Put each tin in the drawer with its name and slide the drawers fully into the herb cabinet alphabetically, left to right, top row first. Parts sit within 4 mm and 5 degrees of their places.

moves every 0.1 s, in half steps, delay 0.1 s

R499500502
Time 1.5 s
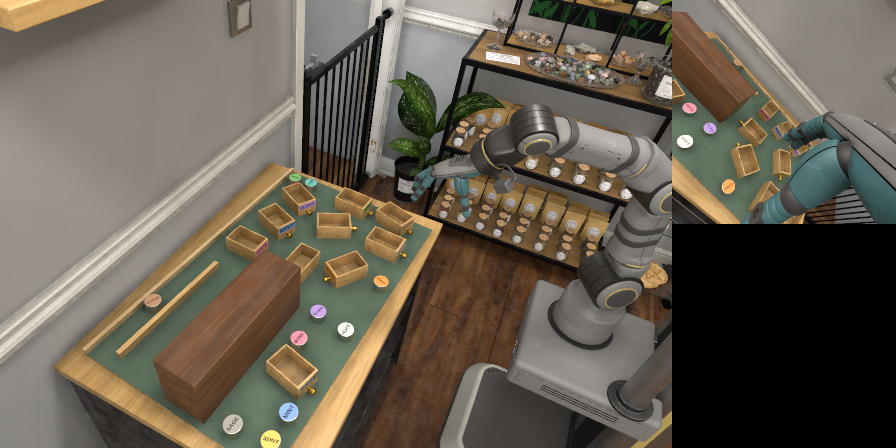C543 R558645427500600500411500546081t513490603i518589604m503590605e654627428

R501494503
R501482503e500482500
R501464503e500464500
R499446502e498450499
R499436502e496448500
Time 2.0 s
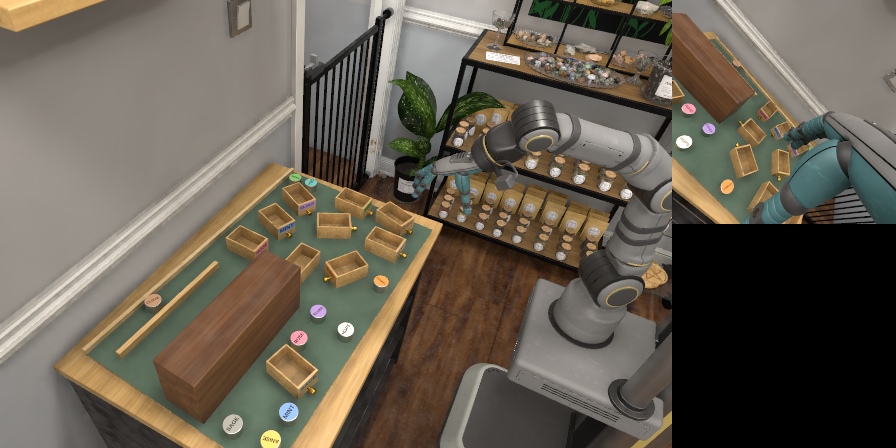C543 R558642427500600500411500546081t513490603i518589604m503590605e654625428

R499438502e496448500
R499444502e497448501
R501448503e500448500
R501450503e502448501
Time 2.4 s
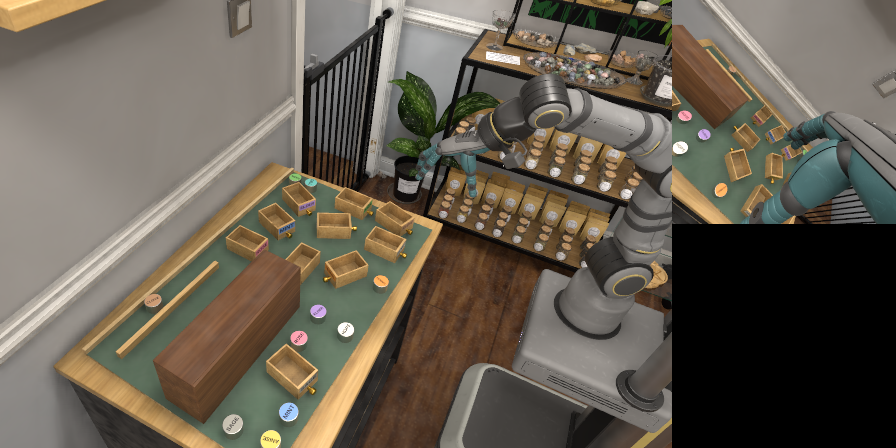C543 R557630427500600500411500546081t513490603i518589604m503590605e653614428

R501452503e503448499
R499462502e506448502
hold
hold
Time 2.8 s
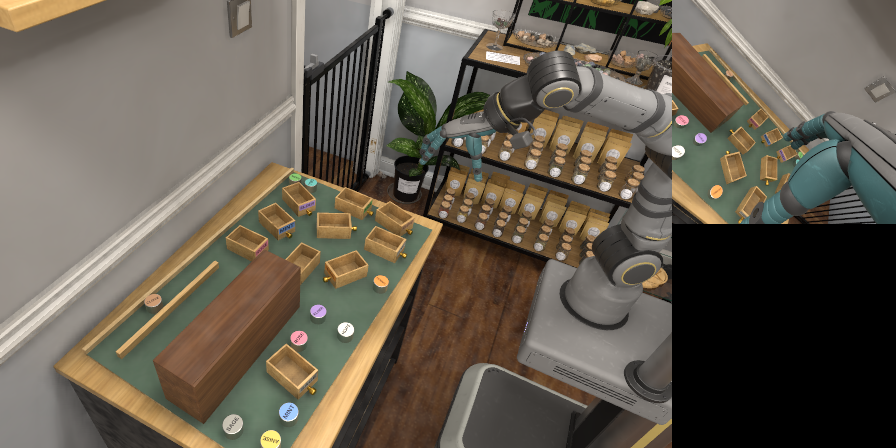C543 R558622427500600500411500546081t513490603i518589604m503590605e654605428

hold
hold
hold
hold
B503501500
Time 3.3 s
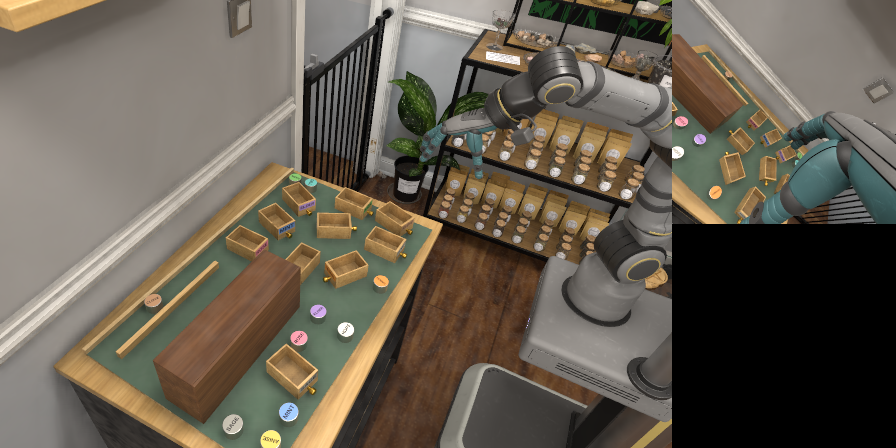C543 R557622427500600500411500546081t513490603i518589604m503590605e654605428

B511506501
B524512501
B537518502
B547522502
